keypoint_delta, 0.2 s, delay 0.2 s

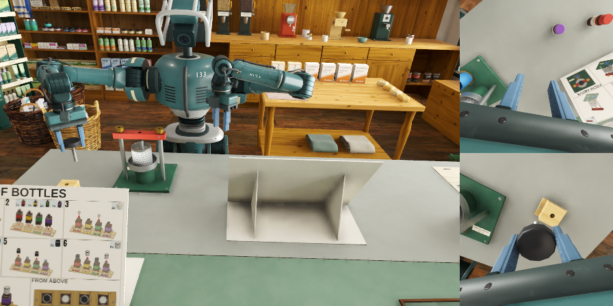R -507 497 947, 0 100 0, -77 1 -64, 52. L -18 455 1048, 0 100 0, 72 0 -70, 40. Base. Camera 688, 1 47 88, 100 -3 0

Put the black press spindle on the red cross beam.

R537470508460501514541500485 L500500500 B500500500
